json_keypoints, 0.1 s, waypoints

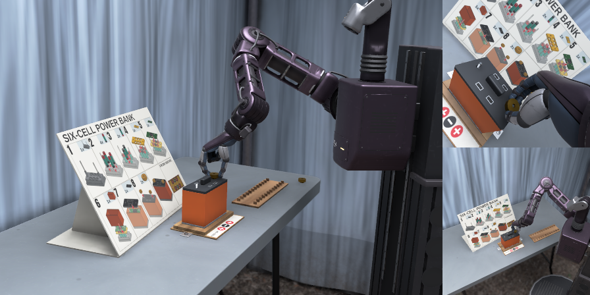R 450 -18 123, -1 0 -100, 96 -29 -1, 18, tips 12 23 104, 20 54 106, 5 55 105, -8 33 51, -17 33 45. Base. Camera 561 1273 505, -10 -97 -23, -100 9 3
{"arm": {"points": [451.3, -17.6, 243.3, 431.7, -12.2, 123.5, 468.6, -23.2, 123.1], "thumb": [12.3, 23.3, 104.4], "index": [20.0, 53.9, 105.7], "middle": [5.1, 54.9, 105.2], "ring": [-7.8, 33.3, 50.7], "little": [-17.4, 32.8, 45.4]}, "base": [0.0, 0.0, 0.000]}

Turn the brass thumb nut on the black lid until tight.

{"arm": {"points": [450.1, -18.0, 243.6, 441.7, -9.2, 123.7, 457.9, -27.0, 123.6], "thumb": [14.2, 37.3, 100.4], "index": [19.1, 46.9, 103.7], "middle": [5.2, 47.9, 103.2], "ring": [-8.3, 33.3, 48.7], "little": [-17.2, 32.8, 45.2]}, "base": [0.0, -0.5, 0.000]}
